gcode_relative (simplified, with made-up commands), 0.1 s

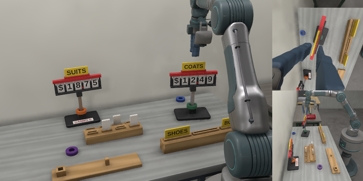R 620 -309 334, 13 -6 -99, -87 47 -14, 20. Base. Camera -397 604 747, 79 -46 -40, -52 -86 -4

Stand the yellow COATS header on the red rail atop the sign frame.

G91 G1 X-7.7 Y4.1 Z4.5 A-1.8 B-3.3 C0.1 S48.0
